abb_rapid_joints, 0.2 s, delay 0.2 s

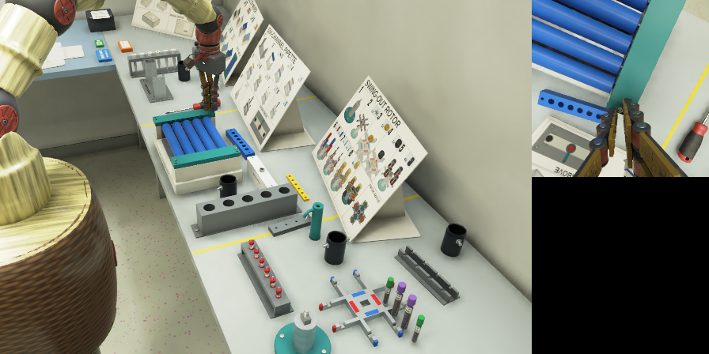R joints -45 55 20 51 0 53 19, 584 546 124, 1 0 -100, -44 90 0, 8. Torso joints 338. Base. Camera 205 -851 886, 31 75 -59, 93 -36 3
MoveAbsJ [-44.6,54.8,20.2,51.0,-0.4,53.3,18.8], vmax, fine, tool0;
g_MoveTo 7.9;
Set_torso [338.1];
Set_base [0.0,0.0,0.0];

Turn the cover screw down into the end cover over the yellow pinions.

MoveAbsJ [-44.3,54.0,20.7,51.9,-0.3,52.5,72.9], vmax, fine, tool0;
g_MoveTo 6.8;
Set_base [0.0,0.1,0.0];
